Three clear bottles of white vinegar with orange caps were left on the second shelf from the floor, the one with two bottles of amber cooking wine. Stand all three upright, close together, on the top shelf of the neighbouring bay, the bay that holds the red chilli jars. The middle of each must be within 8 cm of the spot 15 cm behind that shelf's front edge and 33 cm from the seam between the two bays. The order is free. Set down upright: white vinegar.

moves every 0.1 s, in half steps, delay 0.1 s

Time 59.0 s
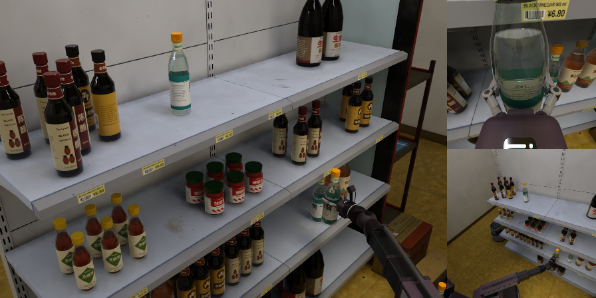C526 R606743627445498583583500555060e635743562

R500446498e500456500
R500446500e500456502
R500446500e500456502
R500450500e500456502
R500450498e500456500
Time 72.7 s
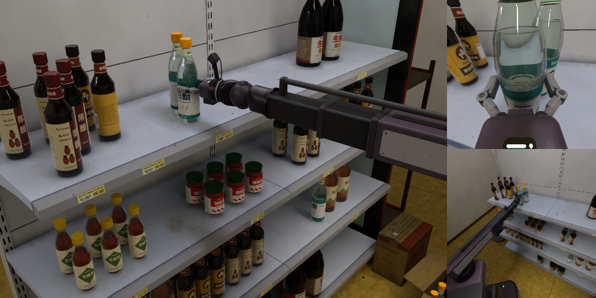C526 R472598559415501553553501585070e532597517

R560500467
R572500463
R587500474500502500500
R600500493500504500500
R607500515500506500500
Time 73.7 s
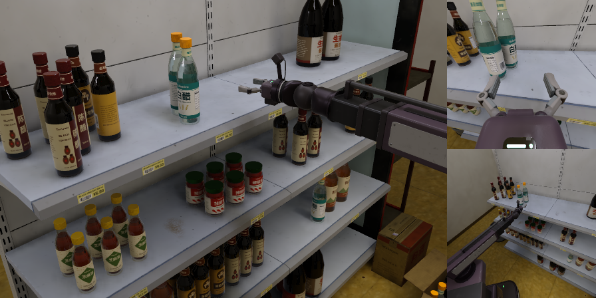C526 R515598558418501558558501582070e573597511

R591500562500510500500
R591500566500510500500
R589500568500508500500
R587500570500510500500
R585500572500510500500
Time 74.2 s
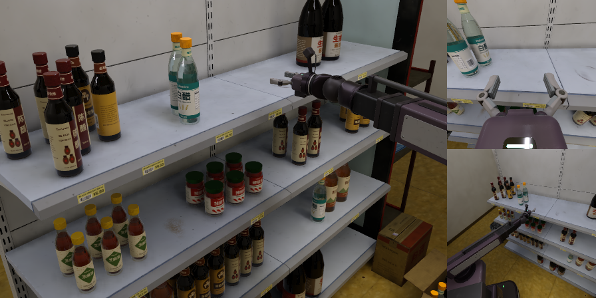C526 R541598575424501565565501576070e592597523

R585500574500510498500
R585500574500510498500
R583500574500510500500
R583500574500510500500
R583500574500510500500
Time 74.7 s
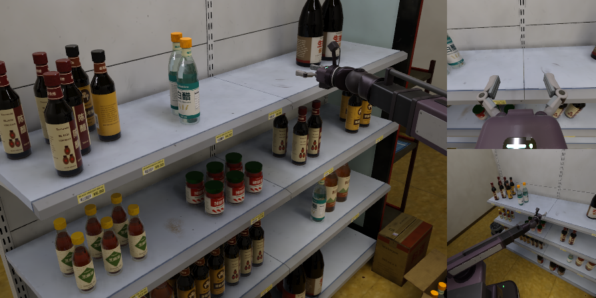C526 R566598596430501571571500570070e608597538

R583500574500510500500
R583500574500510500500
R585500574500510500500
R585500574500510500500
R583500574500510500500
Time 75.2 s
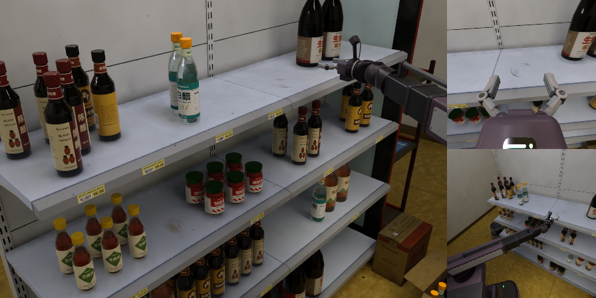C526 R589598616436501577577500564070e624597554

R583500574500510500500
R583500574500510500500
R583500574500510500500
R577500568500508500500
R569500561500508500500
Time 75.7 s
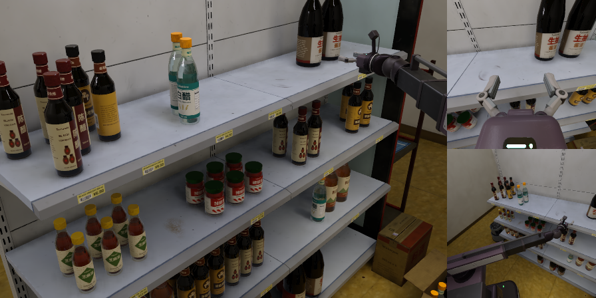C526 R609598634442501582582500558070e641597572

R558500551500508500500
R546500540500506500500
R527500523
hold
R500498500
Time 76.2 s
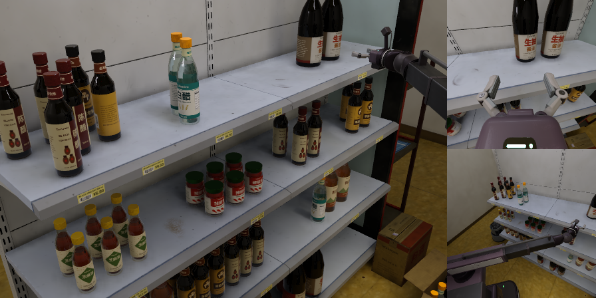C526 R625598648447501585585500553070e651597583

hold
R500500500
R500504500
R498508500
R498516500e498516500
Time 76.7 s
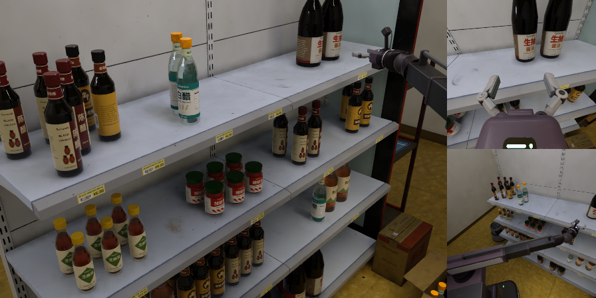C526 R626598649447501585585500553070e651597583

R500524500e498524500
R500530500e500530500
R500536500e500536500
R500544500e500540500
R500550500e500544500
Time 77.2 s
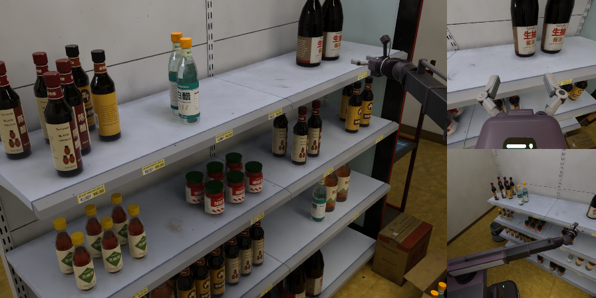C526 R626606649447501585585500553070e651604583

R500556500e498544500
R498556500e498544500
R498554500e498544500
R500552500e500544500
R500550500e500544500
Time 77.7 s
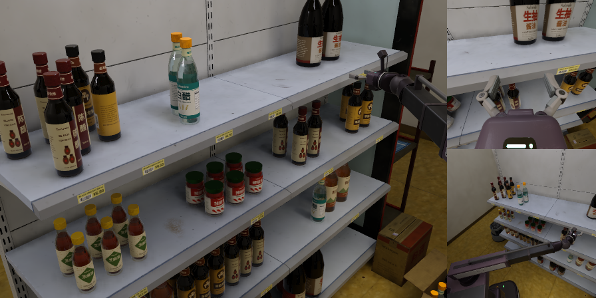C526 R626618649447503585585500553070e651617583

R500548500e500544500
R500548500e498544500
R500552500e498544500
R500554500e498544500
R498550500e498544500
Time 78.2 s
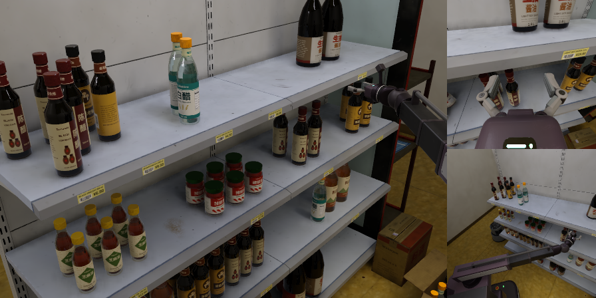C526 R626632649447503585585500553070e651629583

R498548500e498544500
R500550500e500544500
R500552500e500544500
R500552500e500544500
R500552500e498544500
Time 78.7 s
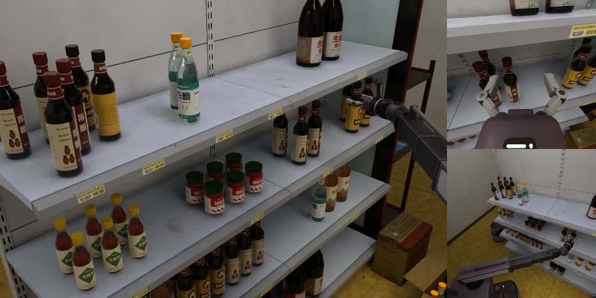C526 R626644649447503585585500553070e651642583

R500552500e500544500
R500550500e498544500
R500550500e498544500
R500550500e498544500
R500550500e498544500
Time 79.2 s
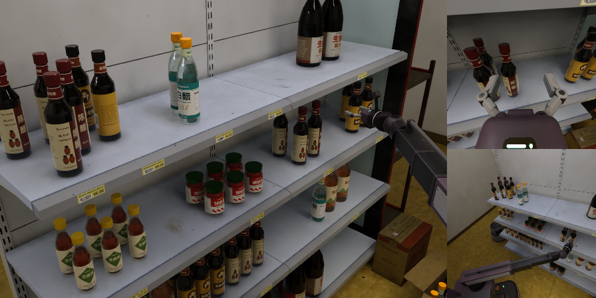C526 R626657649447503585585500553070e651654583

R498550500e498544500
R498552500e498544500
R500552500e500544500
R500550500e500544500
R500548500e500544500
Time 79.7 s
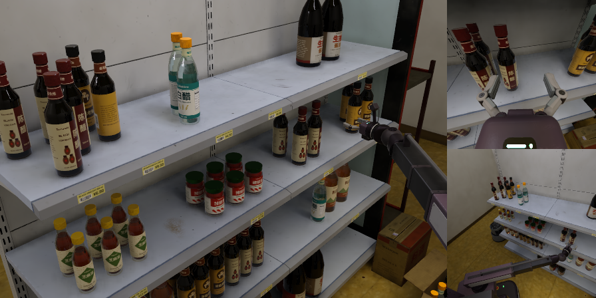C526 R626669649447503585585500553070e651667583

R500550500e498544500
R500550500e500544500
R500548500e498544500
R500544500e498544498
R500538500e498544498
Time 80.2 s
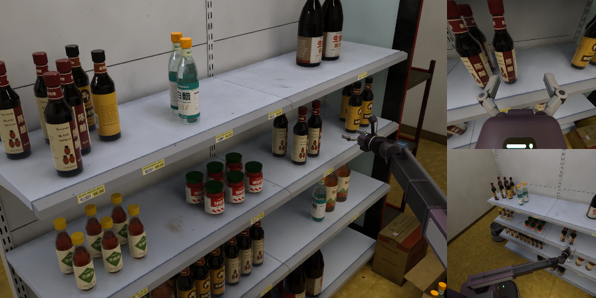C526 R626680649447502585585500553070e651679583

R500528500e498532498
R498518500e498520498
R498510500e498510498
hold
hold
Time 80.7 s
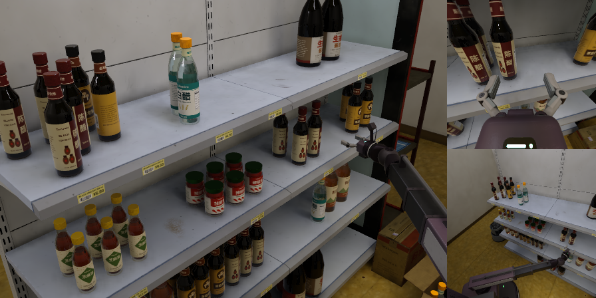C526 R626687649447501585585500553070e651687583

hold
R500502500
R500508500e500508498
R500514500e500516498
R500522500e500524498
R500528500e500530498
R500536500e500536498
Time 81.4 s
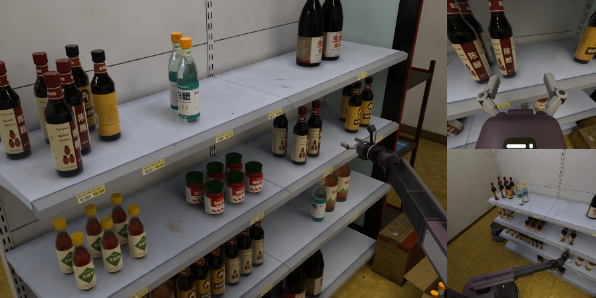C526 R626690649447501585585500553070e651690583

R500544500e498540498
R500550500e498544498
R500554500e498544498
R500554500e498544498
R500552500e498544498
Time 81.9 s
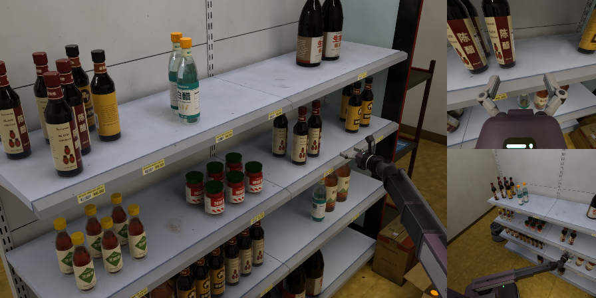C526 R626702649447502585585500553070e651701583

R498552500e498544498
R498552500e498544498
R500550500e500544498
R500550500e500544498
R500550500e500544498
